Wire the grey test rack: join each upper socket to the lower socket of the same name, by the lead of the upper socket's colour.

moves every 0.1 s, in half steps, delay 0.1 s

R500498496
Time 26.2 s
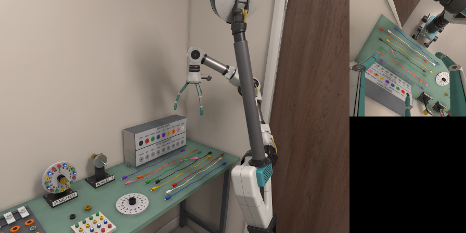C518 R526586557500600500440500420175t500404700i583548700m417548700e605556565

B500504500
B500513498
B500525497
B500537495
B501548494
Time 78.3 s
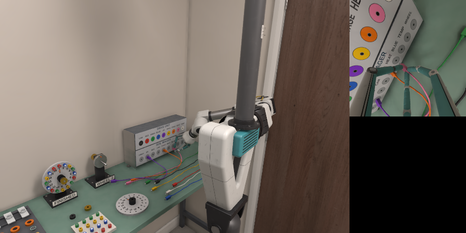C518 R506668596454574549551567446011t500478700i506501700m492502700e617577537

R489502506
hold
hold
hold
hold
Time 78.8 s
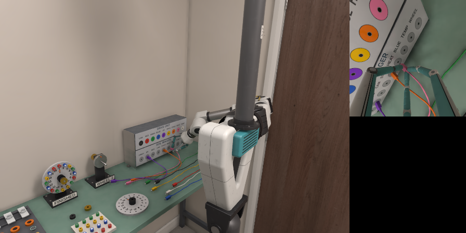C518 R503669598453574548552567447011t500478700i506501700m492502700e614577538

hold
R500498500500496500500
R498498504498492499500
R495498506498492499500
R492496507
R490496507
R489496506502498501500
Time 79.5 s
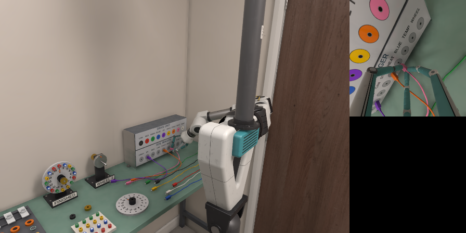C518 R502669600452575546554567449011t500478700i506501700m492502700e613577539

R489496506505500504500
R488498508507500508500
R485498509509500509500
R482496510507500508500i495498497m507497497
R482494511506500507500i492496494m510494494
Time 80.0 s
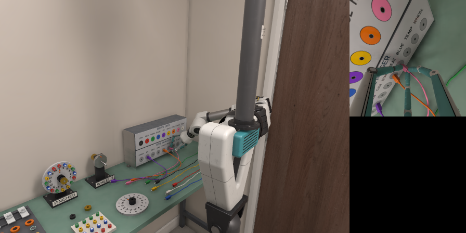C518 R501669601450572548553569451013t500478700i507504700m493505700e613578539

R482494511505500504500i490494494m511491493
R482494511i485489492m513486492
R482492511i481486491m515481491
Ri482486492m512479493
R481490509
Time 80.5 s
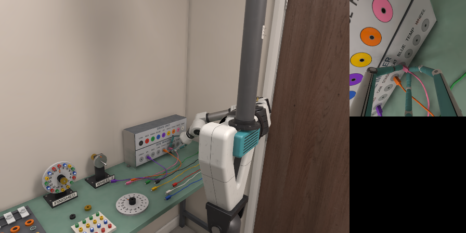C518 R499669603449570549551571452015t500478700i509505699m494507698e612578539

hold
hold
hold
R476488509
R474488508
R472486509
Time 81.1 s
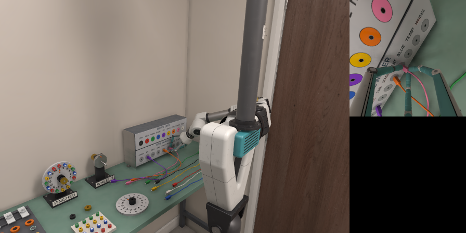C518 R500669603449571549552571452014t500478700i509504698m494506698e611578539

hold
hold
hold
hold
R492494503
R502496496
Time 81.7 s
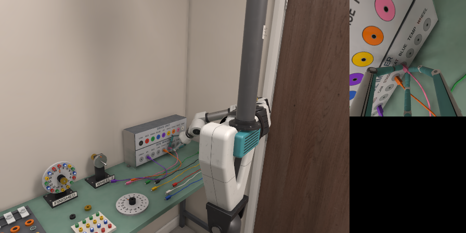C518 R498669603449571549551571452014t500478700i508504698m492504698e611578540

R508496493
R509494491
R506490492
hold
hold
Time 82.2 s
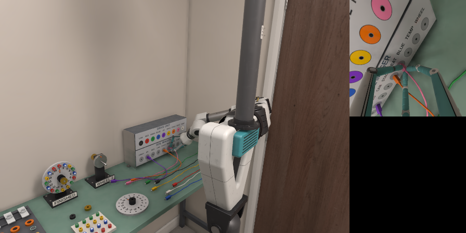C518 R500670602448570549551572452013t500477700i506498697m491496698e613578539

Ri495509501m512511499
Ri492513501m515512499
Ri490515501m518510498
R503500495i484510497m522506494
Ri492510498m508508496
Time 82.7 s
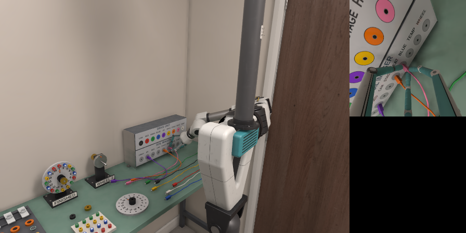C518 R499668602447569550550572453015t500478700i508507701m493507701e613578539

Ri496502497m502507496
Ri504491497m492506497
Ri506489499m490499500
Ri506492500m494495502
Rm498494502
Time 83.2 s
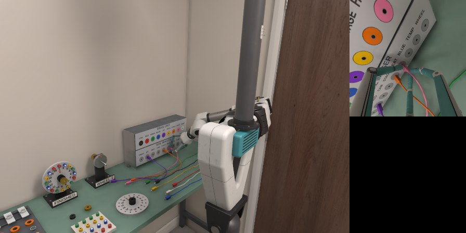C518 R500669602448569550550572453020t500478700i507509699m490513697e613578539

hold
hold
Ri501500500m501499500
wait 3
R511486485
R523476478
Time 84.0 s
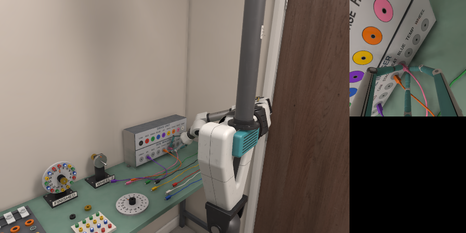C518 R500669602448569550551572453019t500478700i511506699m489507699e613578539

R538464469500504500500
R549460465500512500500
R550464468500526500500
R547470475500540500500
R543476482501558498500
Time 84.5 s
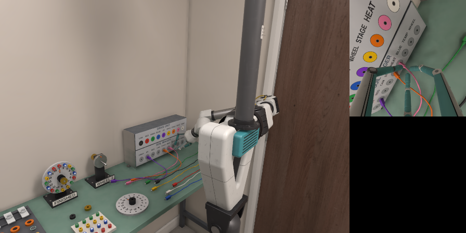C518 R508663597452569554546572449019t500478700i511506699m489507699e621575535

R544480491503570499500
R545482499504578500500
R546486506504582500500e442512531
R545492512504582500500
R544498518503582499500
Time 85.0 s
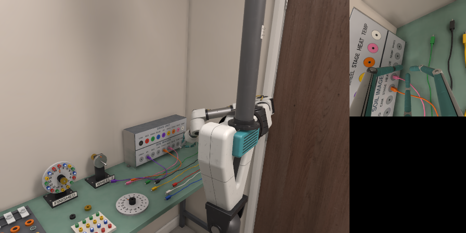C518 R519660597482569570517572433019t500478700i511506699m489507699e616576537

R542504524503582499500
R541506525503584499500
R540510527503584497500
R538514528503582497500
R536518527503578497500
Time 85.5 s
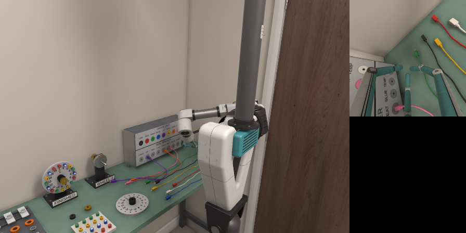C518 R530662603523568570479573435019t500478700i511506699m489506699e599581544

R534524527503574499500e413526513
R531528523503564499500
R527534519501550498500
R521536512501532498500
R515534505
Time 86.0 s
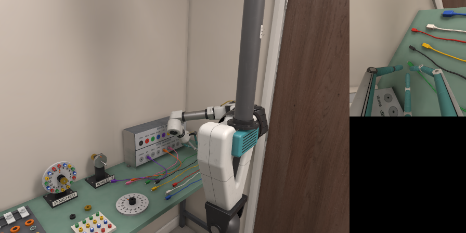C518 R539668608554567552453574452019t500478700i511506699m489506699e581587546

R509524500
hold
R501502498
hold
hold
hold
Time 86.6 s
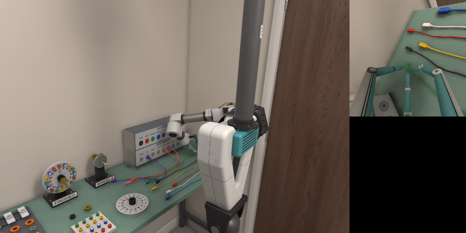C518 R540672608555567551452575454019t500478700i511506699m489506699e580589546

hold
R505508503501498503500
R511522509
R516530514
R517532512
R513526510
R512516508
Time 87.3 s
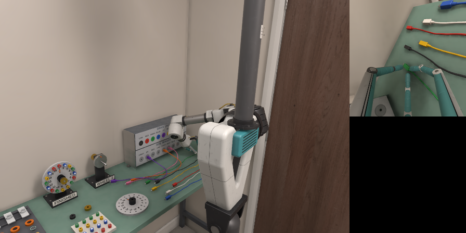C518 R542677610554567551452574454019t500478700i511506699m489506699e580591546

hold
hold
R503500499i500501501m499501501
Ri501502501m499502501
Ri501503502m498503502
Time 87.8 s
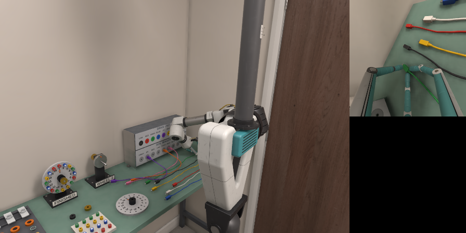C518 R543678611554567551452574454018t500478700i511505699m489505699e581591545

Ri502505502m498505502
Ri491498499m509498500
Ri489497498m510498499
Ri487497497m512497498
Ri486496495m515496495
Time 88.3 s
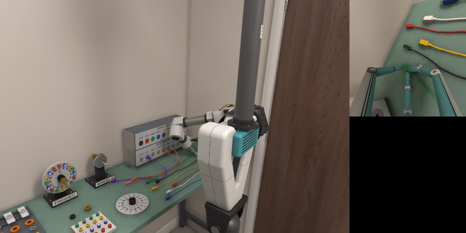C518 R543679611554567551452574454013t500478700i507503700m492503700e581591545

Ri484496494m516497494
Rm517498494
hold
R501496498502500501500
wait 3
R496480494i494498498m506499497
R492464488i490497496m509498495
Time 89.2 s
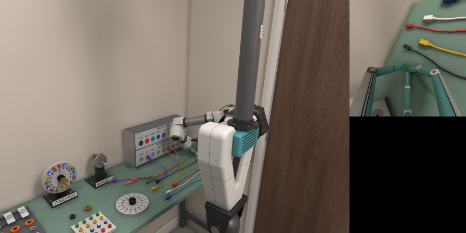C518 R543679612554567552451574454012t500478700i508503700m493503700e581591545

R479446475500498500500i486496494m512497494
R463436456500492500500i482497492m516497493
R449438439500480500500i479497491m520497492
R441446427500468500500i476497490m524498490
R438458419498454499500
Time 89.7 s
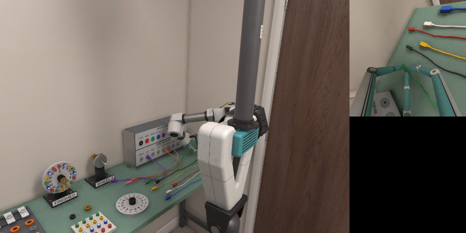C518 R537669605550567555454574451011t500478700i506501698m492501698e583587546

R435466415498446499500
R434474413498440499500
R433478412500438500500e525484498
R434482413500438500500
R434486413500436500500
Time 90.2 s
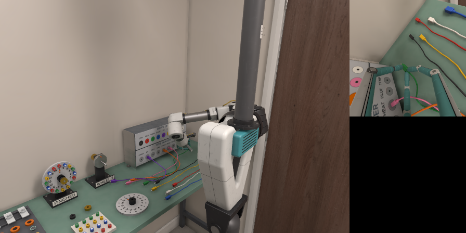C518 R522663590526567569476574437011t500478700i506502698m493502698e588584546

R434488413498436499500
R434490415498436499500
R433492416498436499500
R432494418500436500500
R431496420499436502500e524490496
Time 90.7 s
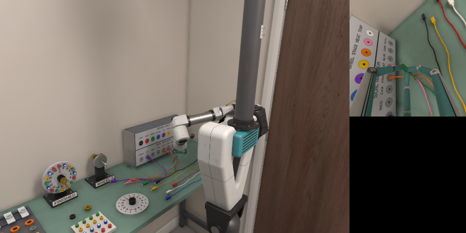C518 R507662574494568573506574433011t500478700i506502698m493502698e592583545

R428496423499436502500e520490496
R425498428499436502500e517488497
R421500433500436500500
R417504440500438500500
R412506447500440500500
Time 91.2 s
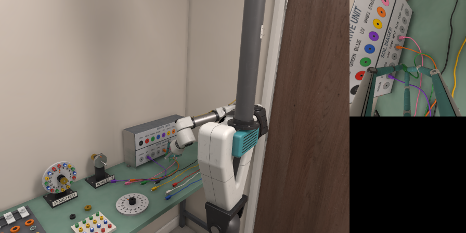C518 R492662561466568565531574440011t500478700i506501698m493502698e594582545

R402512459499450502500
R396518472499462502500
R403524491
R416526505500488500500e438514507
R439522514e450512503
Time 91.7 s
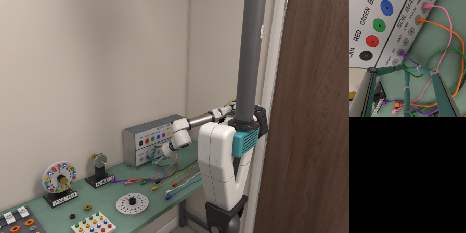C518 R471665553447568551549573453011t500478700i506501698m493502698e587583546

R458518516e466506502
R475510511
R489504506
hold
hold
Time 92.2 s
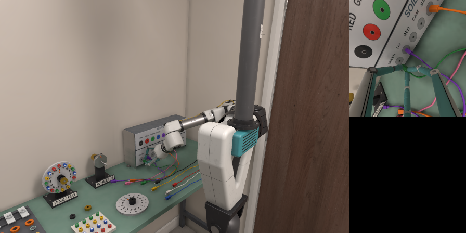C518 R462669555447568550550573454011t500478700i506501698m493502698e579585547

hold
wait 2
R498500499507506508500
R497502501513512515500
R495502502513512515500
R493498501
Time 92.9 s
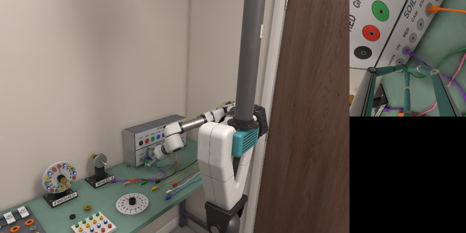C518 R462669556445564554545577455011t500478700i506501698m493502698e579587546

R495496502
R495498502
R494498504
R493498506
R490496508
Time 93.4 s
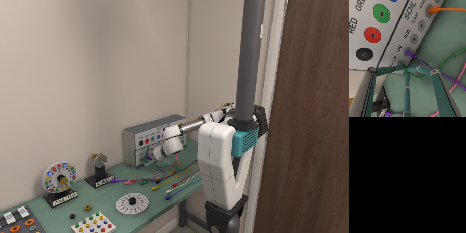C518 R461669557445561557542579456011t500478700i506501698m493502698e577589546

R487496509
R483496512i495500499m506499499
R480494515i492499499m510497499
R480494515i488496497m514494497
R483494514502500501500i484493495m516491496
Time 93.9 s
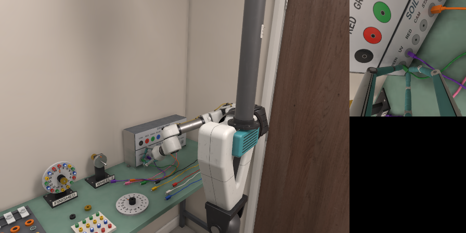C518 R459669559445561557542579455015t500478700i508506700m493507700e576589546

R482494516i481488492m517486493
R481492518i481485491m517481491
hold
hold
R483488518
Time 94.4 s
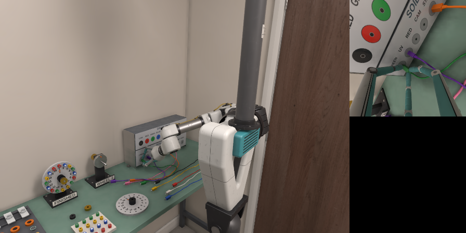C518 R458670559446562557543578455015t500478700i508506700m493507700e575589546

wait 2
R481486518
R480484519
R479482521
hold
R479482521
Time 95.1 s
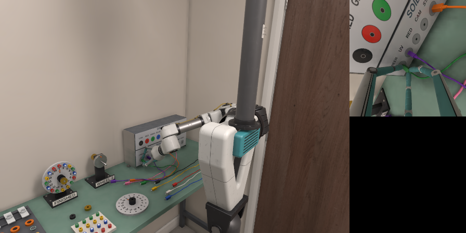C518 R458670559446563556543578455015t500478700i508507700m493507700e575589546

hold
hold
Ri491490496m507490496
Ri486485494m510485493
Ri484482492m513481492
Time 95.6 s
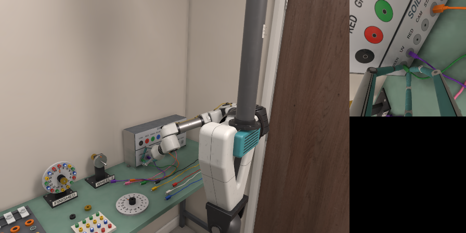C518 R458669559446563556543578455017t500478700i509508700m493508700e575589546

Ri484481491m515477490
R483490518i483481491m514477491
R480488519i482483490e495492502
R479484521
R478482523
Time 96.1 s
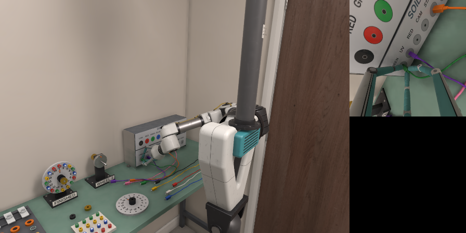C518 R458669560446563556543578455014t500478700i510502698m492502698e574589546

R478482523
hold
hold
R488490512
R499496502
R503498497
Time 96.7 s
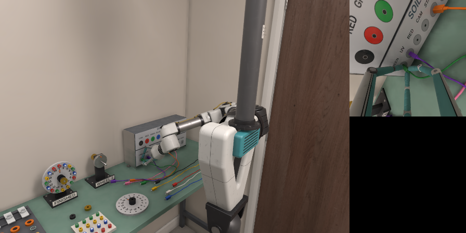C518 R458669560446563556543578455013t500478700i509502698m492502698e574588546

R507496494
R504492495
Ri490511501m509510501
Ri491515503m511514501
Ri492516504m511514501
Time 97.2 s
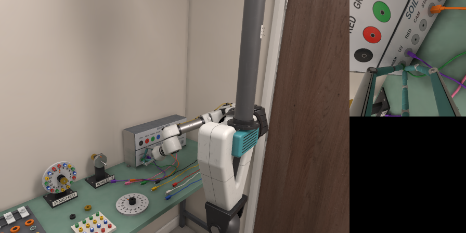C518 R459669559445561557542580456011t500478700i506501699m493502700e576589546

Ri488514500m516511497
Ri485510497m518507495
Ri493512499m509510497
Ri497512499m505509497
Ri501511499m501508497
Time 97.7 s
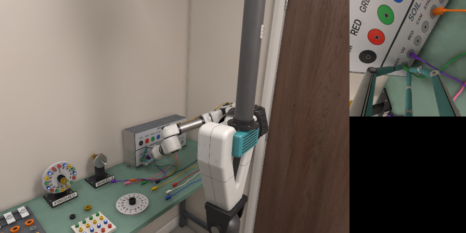C518 R459668559445560558541580457015t500478700i507507701m494508700e576589546

Ri504509499m498506498
Ri505505499m496502499
Ri505494500m494495502
Ri502492500m496493502
Ri499492500
